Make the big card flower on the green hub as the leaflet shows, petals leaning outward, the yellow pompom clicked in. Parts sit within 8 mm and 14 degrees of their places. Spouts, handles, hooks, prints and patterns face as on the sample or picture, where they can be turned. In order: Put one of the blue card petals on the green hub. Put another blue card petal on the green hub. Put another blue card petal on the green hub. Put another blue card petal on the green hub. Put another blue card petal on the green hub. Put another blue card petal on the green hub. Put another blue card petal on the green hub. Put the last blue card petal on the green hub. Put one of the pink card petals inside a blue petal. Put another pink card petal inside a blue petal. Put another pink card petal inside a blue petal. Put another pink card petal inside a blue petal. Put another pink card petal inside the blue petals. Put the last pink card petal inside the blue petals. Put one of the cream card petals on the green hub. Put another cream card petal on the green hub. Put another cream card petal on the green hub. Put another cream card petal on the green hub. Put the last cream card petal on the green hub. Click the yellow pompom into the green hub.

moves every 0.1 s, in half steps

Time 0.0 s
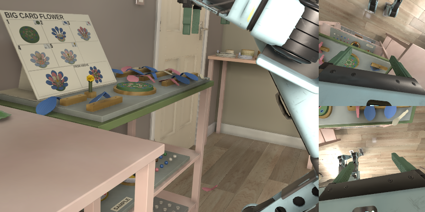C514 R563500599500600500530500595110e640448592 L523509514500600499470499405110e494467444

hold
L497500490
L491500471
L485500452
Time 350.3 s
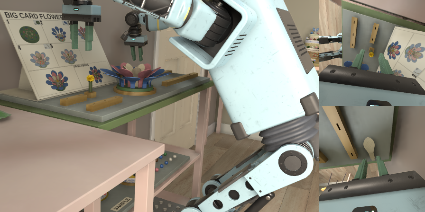C514 R473552698512597522408502540028e539498658 L441526516500600499411501546042e459475441

hold
hold
hold
hold
R502514502502500500500
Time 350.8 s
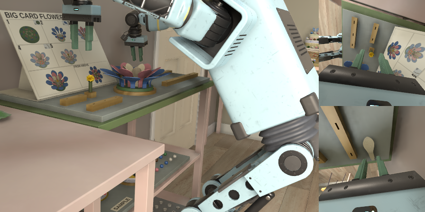C514 R473552699512597522408502540028e539498659 L441526516500600499411501546042e459475441

R505528507504502502500
R505532509504502502500e507510509
R503528506e506504505
R504522504
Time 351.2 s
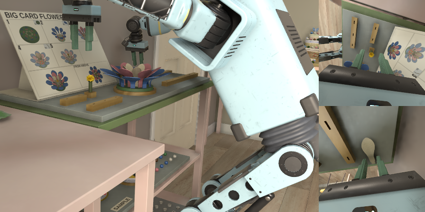C514 R474559700511596525409500541028e541500660 L441525516500600499411501546042e458476441

R502518504
R502518504
R500512504
hold
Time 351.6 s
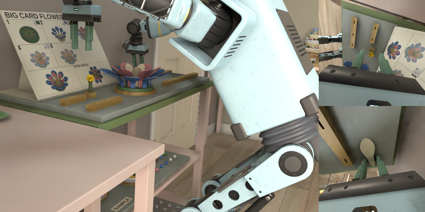C514 R475562701511596525409500541028e540502660 L441526516500600499411501546042e458476441

hold
R500500498500500500497
R500500498500500500497
R502500500500500500497
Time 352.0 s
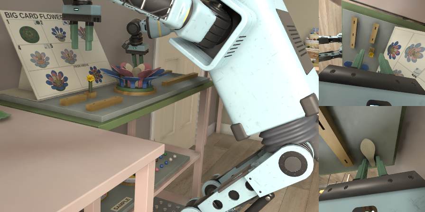C514 R475562701511596525409500541022e540502660 L441526516500600499411501546042e458476441

hold
R500500500500500500497
hold
R500500500500500500497
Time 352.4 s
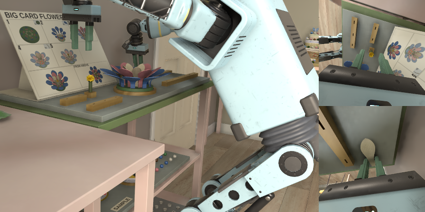C514 R475562701511596525409500540019e541502660 L441526516500600499411501546042e458476441

hold
R500500502500500500497
hold
R500500500500500500497
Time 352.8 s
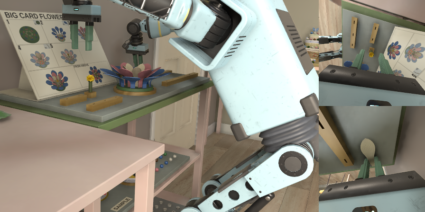C514 R475562701511596525409500541016e541502660 L441526516500600499411501546042e458476441

R500494498500500500497
R500486500500500500497
R500476500500500500497
R500472500500500500497
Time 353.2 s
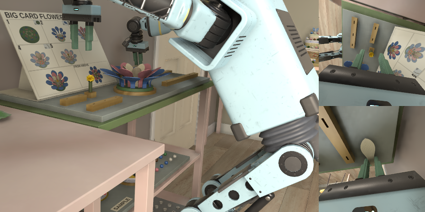C514 R475558701511596525409500540016e541501660 L441526516500600499411501546042e458476441

R500470500500500500497
R500472500500500500497
R500474500500500500497
R500480500500500498497
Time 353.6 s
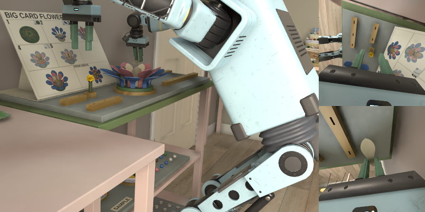C514 R475552701511596525409500541016e541498660 L441526516500600499411501546042e458476441

R500488500500500498497
R500496500500500500497
hold
R500502500500500500497
R500502500500500500497
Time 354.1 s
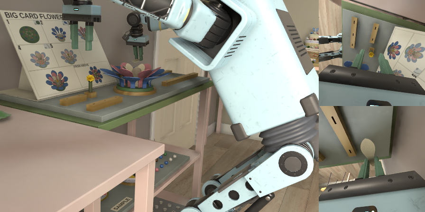C514 R475551701511596525409500541016e541497660 L441526516500600499411501546042e458476441

R500500500500500500497
R500500500500500500497
R500500500500500500497
R500498498500500500497 L500500500500500500506
R503488486498498498497 L504498502502506500500
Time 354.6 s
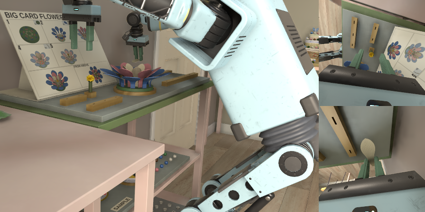C514 R475551700511596524409501540016e541497660 L441526516500600499411501546048e458476441

R507478471495494493497 L507498507506514499500
R509470453491490491500 L513496511508518499500
R510466439489490491500 L516494516510522501500
R514466425489490489497e514478505 L522490520512528501500
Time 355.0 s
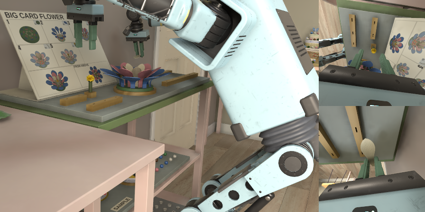C514 R477545689516597519406509534016e543495661 L444524519501600506420497559048e459477441

R517466413489490489497e514476505 L526488525514532501500
R520464406487488489497 L530486525516532502500
R518464403485488488497 L531484527516532504500
R518468401485488488497e500470496 L533484528516534504500e500504498
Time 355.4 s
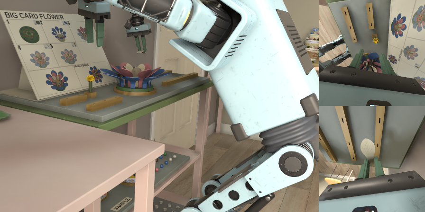C514 R480538671521597513405518525016e545490662 L449522524502599516434489575048e459477440

R518468401485488488497e499452490 L533484528516534506500e502498498
R518468399485488488500e495450485 L533484528516532506500e502496498
R518470399485488490500e492456483 L531484527516532506500e500500498
R518472399485488490500e490456481 L531484527515532508500e500500498
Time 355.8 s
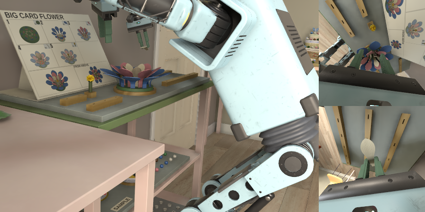C514 R485530647529596505405528512016e545480660 L457518531503596528458476588048e459477439

R518472401485488490500e486466480 L531484527517532510500
R516472401483488490500e482478480 L531484527517532510500
R516472401483488490500 L531486527515532510500
R518474403485490490497 L531484527515530512500
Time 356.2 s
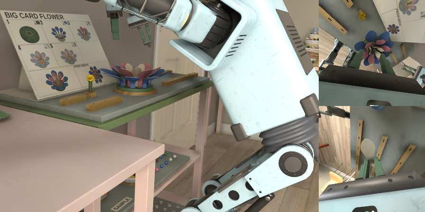C514 R489524625536593497407536500016e541475655 L465514537504592538483463591048e459477440

R517474407485490492497 L531484527517530512500
R514478417485490492500 L529484527517530514500
R514480425487490493500e480492480 L529486527517530514500
R513482433488492495500e482488480 L529486529517528514500
